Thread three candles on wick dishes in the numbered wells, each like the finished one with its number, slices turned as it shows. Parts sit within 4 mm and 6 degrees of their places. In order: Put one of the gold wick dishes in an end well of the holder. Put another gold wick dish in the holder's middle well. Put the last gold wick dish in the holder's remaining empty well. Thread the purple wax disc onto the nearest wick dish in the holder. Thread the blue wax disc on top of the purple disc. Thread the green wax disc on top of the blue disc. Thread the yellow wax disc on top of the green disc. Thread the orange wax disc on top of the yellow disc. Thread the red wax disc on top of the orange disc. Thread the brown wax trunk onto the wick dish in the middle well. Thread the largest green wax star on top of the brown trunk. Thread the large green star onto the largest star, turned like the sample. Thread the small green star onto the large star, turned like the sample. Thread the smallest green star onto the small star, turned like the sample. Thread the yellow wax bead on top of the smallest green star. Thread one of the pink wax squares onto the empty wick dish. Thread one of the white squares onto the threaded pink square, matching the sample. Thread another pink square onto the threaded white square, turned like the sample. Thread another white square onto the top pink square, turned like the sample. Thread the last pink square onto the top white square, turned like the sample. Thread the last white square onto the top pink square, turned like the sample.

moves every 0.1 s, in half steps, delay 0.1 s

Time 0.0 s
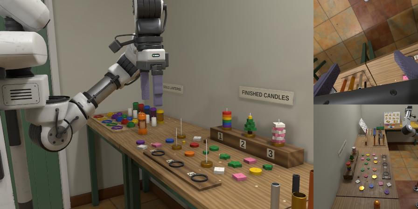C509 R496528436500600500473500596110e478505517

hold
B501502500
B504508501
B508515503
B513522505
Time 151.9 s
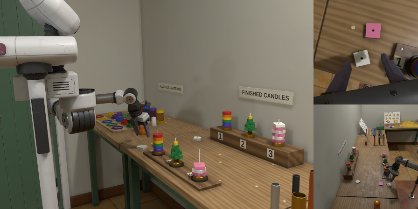C509 R480603622521593530582500443060e377554600

R492520514
R498506504
hold
hold
hold
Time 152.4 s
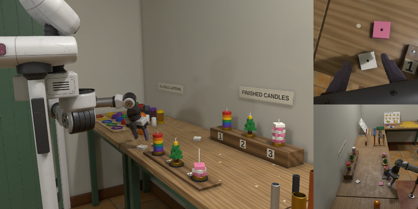C509 R479606624521593531582500443060e376555599

hold
R501514497
R501532497e502526499
R500542500e499528498
R500542500e499524498
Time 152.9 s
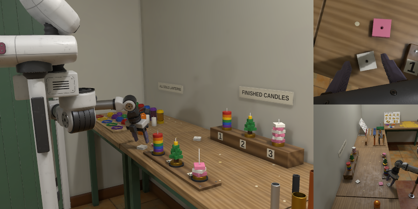C509 R479612624521593531582500443060e376559599

R499534498
R500522500
R500512500
hold
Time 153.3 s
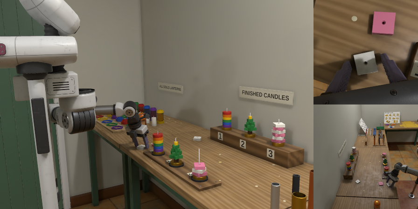C509 R479617624521593531582500443060e376562599

hold
R500500500500500500472
hold
hold
hold
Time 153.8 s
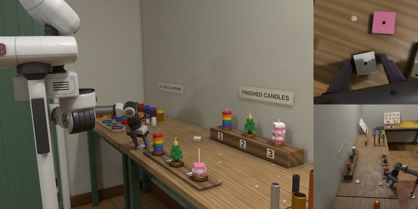C509 R479617624521593531582500443044e376562599

hold
hold
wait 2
R502478499500500500504
R507456496
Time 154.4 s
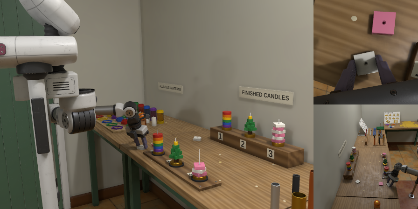C509 R479615624521593531582500443039e376561599

R535440484500504500500
R565436468500508500500
R590446455500510500500
R602460445500512500500
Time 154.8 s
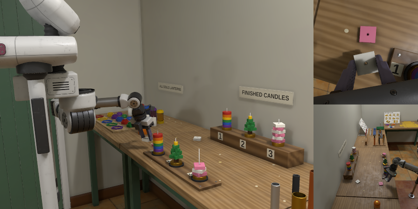C509 R489604619522593530580500440039e383556603

R605466438500514500500
R602468433500514500500
R598468426502516499500
R591468419502518499500
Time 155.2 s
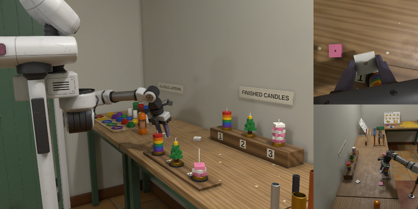C509 R514596603525593527572501431039e412549613

R581466411499518498500
R572464402499518498500
R559464394500518500500
R549466388500518500500
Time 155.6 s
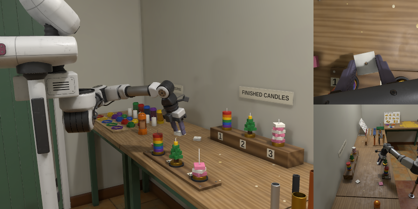C509 R530588582529593524562500422039e434543613

R535468385500516500500
R523472380500516500500
R514478377499516498500
R509484377497514499500e583484468
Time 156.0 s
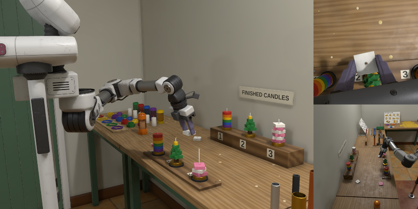C509 R535582555532592520552500415039e453536608

R503490381498512501500e583486463
R500496392500510500500e578486459
R499500418500506500500
R498500447500504500500
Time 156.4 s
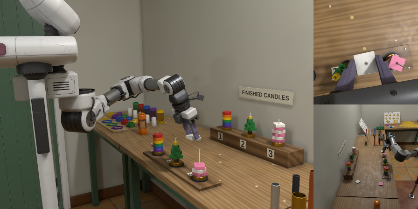C509 R536581533533593518546500411039e469533600

R498500473
R499500491
hold
hold
R506502475
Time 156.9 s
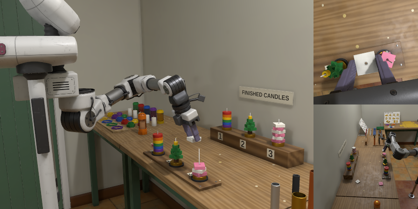C509 R535581529533593517545500411039e472533598

R510502452
R513504441
R512506443
R508508460499502498500
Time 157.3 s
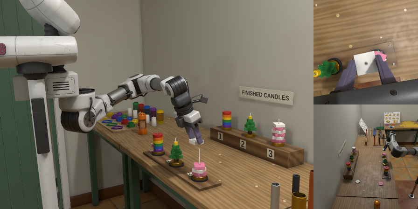C509 R538581519533593517546500411039e482531590

R505510481
R501516495
R499522498
R500532500
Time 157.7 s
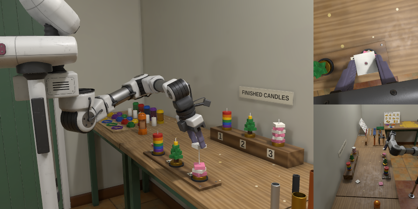C509 R538584515534593517545500411039e484532589

R500542500
R500554500
R500556500
R500544500
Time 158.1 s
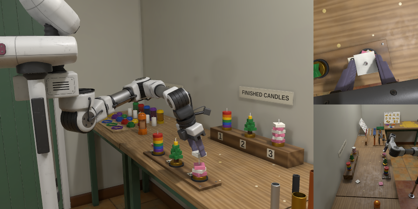C509 R538594515534593517545500411039e485537590

R500528500500500500513
R500512500
hold
R500500500
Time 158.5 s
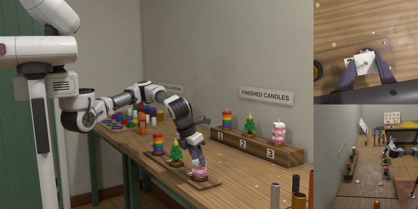C509 R538600515534593517545500411051e485539590

hold
hold
R500478500500500500508
R500454500
R500426500
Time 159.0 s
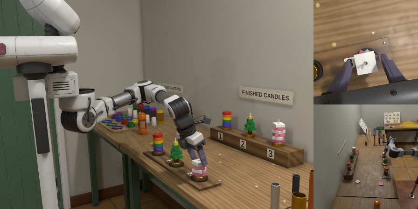C509 R539596515534593517545500411060e485536589

R497412507500498500500
R488418533500496500500
R477440563e442486540
R469466591501496502500e422508560
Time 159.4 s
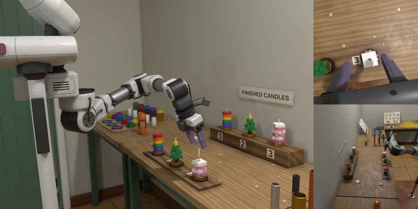C509 R537579520534592517546500411060e477530594

R463484609501494502500
R461494617500494500500
R460496618500494500500
R459496617500494500500
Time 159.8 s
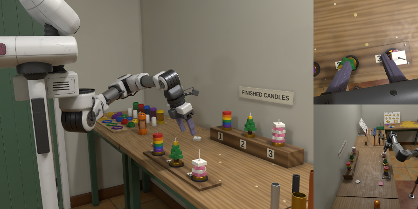C509 R529576544533593518549500413060e454534607

R459494617500494500500
R460496616501494502500
R463498612501494502500
R465512601500494500500
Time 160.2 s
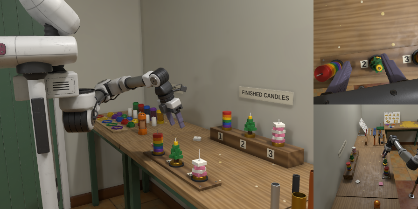C509 R520575569532593520553500415060e429540613

R466526594500494500500e419546505
R467542595e423552500
R465554601501494502500
R464560602501494502500
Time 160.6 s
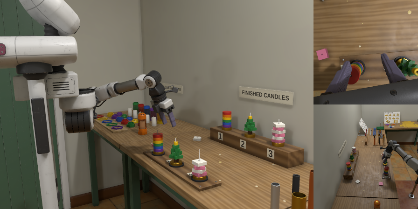C509 R513582590531593521556500417060e412550613

R465562601500494500500
R465562601500494500500
R465560601
R467556595502496499500
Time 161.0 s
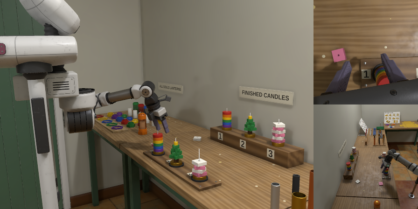C509 R505595613530593522560500420060e398560609

R469552584502496499500
R477540563
R486524542500498500500
R494512520
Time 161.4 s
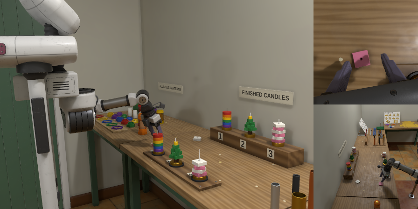C509 R499605629530593523561500421060e392565607

R499504505
R500500500
hold
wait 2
R500516500
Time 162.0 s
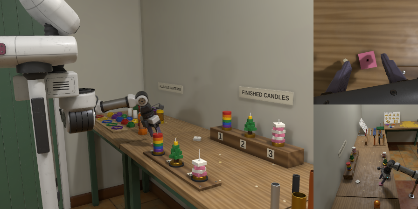C509 R499606631530593523562500421060e392565607

R500532500
R500540500500502500500
R500542500
R500534500
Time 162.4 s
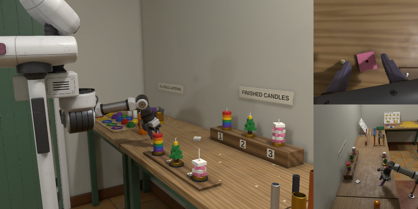C509 R499612631530593523561500421060e392568606

R500524500
hold
R500504500
hold
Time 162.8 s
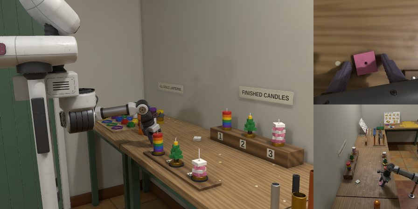C509 R499617631530593523561500421060e392571606

R500500500500500500472
hold
hold
hold
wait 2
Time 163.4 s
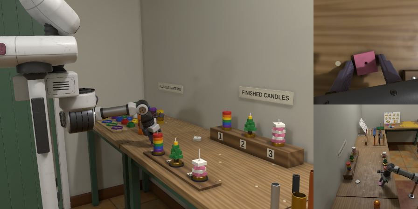C509 R499617631530593523561500421040e392571606

hold
hold
hold
R500500500500500500504
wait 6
R502480499
R506456494
R520438471500508500500
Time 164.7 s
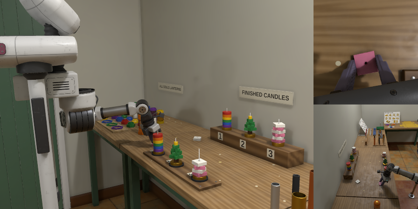C509 R499614630530593523561500421039e392568606

R538434447500518500500
R555444422500526500500
R565458407500530500500
R566466401500534500500e565486519
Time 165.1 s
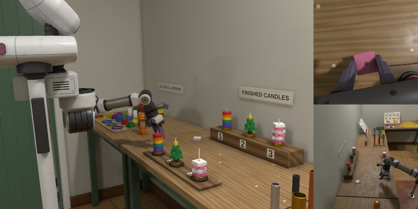C509 R508601617533593518549500413039e401562610

R564468398500538500500e569488517
R560468395500540500500e569486514
R556468393498542501500
R551466392497544499500
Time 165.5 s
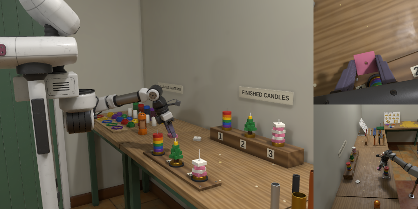C509 R522594595536593509522501402039e417558613

R547468389499544498500
R541468386500544500500
R535468385500544500500
R530468383499544498500
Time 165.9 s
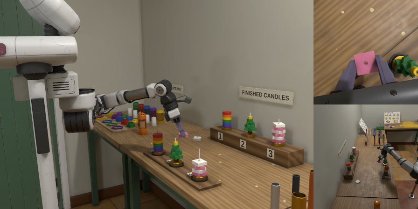C509 R531587570537593496489501401039e434553614

R527470383499540498500
R520476380498538501500
R518482379498534501500e589492476
R515490386500528500500
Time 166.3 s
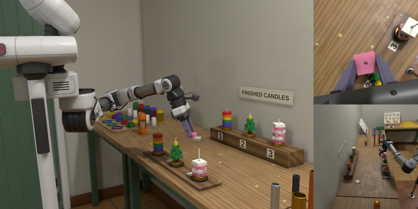C509 R536581544534593485460500408039e453550610

R512496397500524500500
R508498420499516498500
R505500447497510499500
R502500476
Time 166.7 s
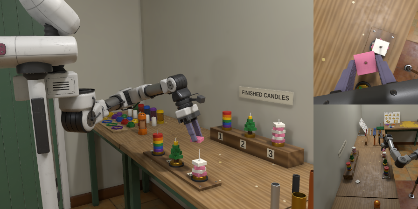C509 R539580524532593480446500416039e466548604

R500500493
hold
hold
R500502488
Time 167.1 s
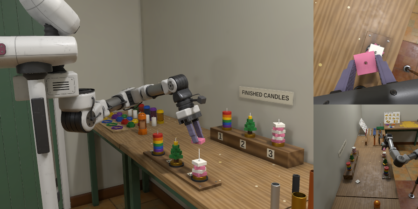C509 R539580522531593479445500416039e467548604

R499502475
R497504469502500499500
R498508471
R499510479
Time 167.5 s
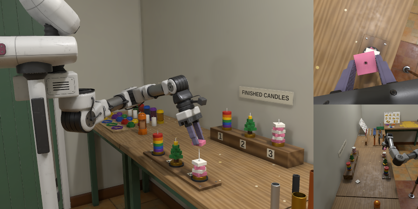C509 R538582516532593480445500416039e471547601

R499512491
R498516497
R499520498
R500526500
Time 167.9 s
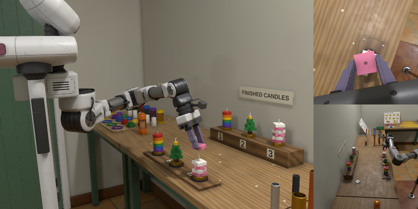C509 R538585515532593480445500416039e471548601

R500532500
R500540500
R500542500
R500534500
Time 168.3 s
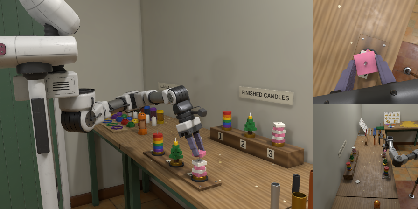C509 R538593515532593479445500416039e471552602

R501522502500500500513
R501510502
hold
R500500500
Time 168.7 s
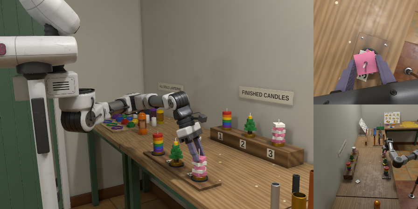C509 R538596515532593479445500416039e470554602

hold
hold
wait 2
R500478500500500500508
R499456503
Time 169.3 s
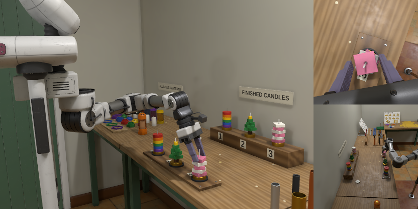C509 R538596515531593479445500416059e471553602

R503438517500498500500
R507434538
R510452574500496500500e460494520
R512476605500494500500
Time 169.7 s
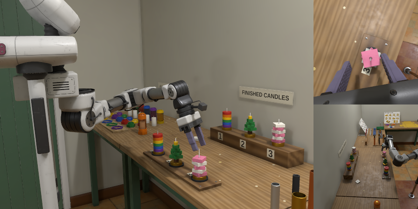C509 R539583521532593480446500416060e466548604

R515492620498494501500
R517500623500494500500
R517506623500494500500
R515510624500492500500
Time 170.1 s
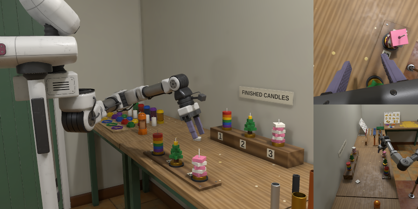C509 R543581547533593481450500413060e452552610

R515518624500492500500
R516524622503492501500
R516528619503490501500
R516530619500490500500
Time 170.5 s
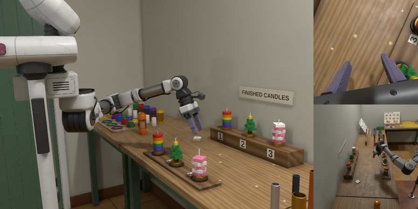C509 R546585574533593483455500411060e443556612

R516532622500492500500
R515530620500492500500
R516530619502490499500
R516530619502490499500
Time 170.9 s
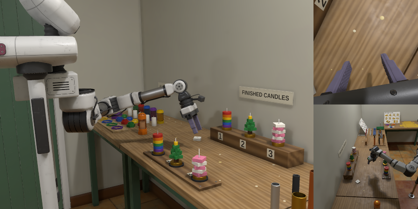C509 R549592600534593485461499408060e441559612

R516532619500492500500
R516530619500494500500
R518530618502494499500
R518530618502492499500
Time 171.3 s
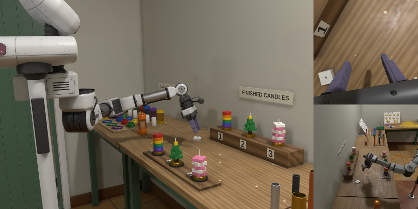C509 R553599626535593487466499406060e447560611

R518528613
R516524603502496499500
R514518576502496499500
R509512549
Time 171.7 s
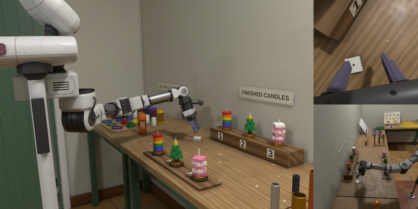C509 R556605650536593488470499405060e461559607

R507504524
hold
hold
R500500500
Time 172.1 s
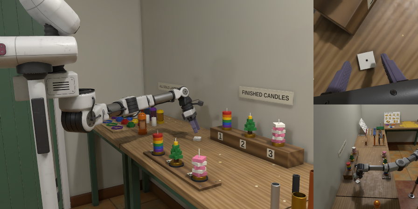C509 R557606654536593489470500404060e465558605

R500502500
R501516502
R501530502
R501540502
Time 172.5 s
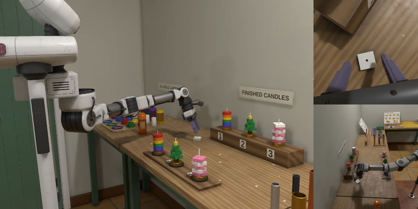C509 R557608655536593489471500404060e465560605

R501540502
R502534499
R502524499
R500512500
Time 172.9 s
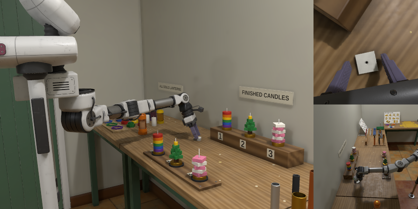C509 R557615655536593489471500404060e466563604

hold
hold
R500500500500500500472
hold
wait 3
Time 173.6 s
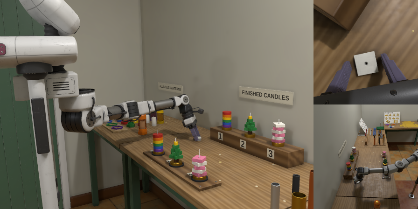C509 R557617655536593489471500404060e466563604

hold
hold
hold
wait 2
R500480500500500500504
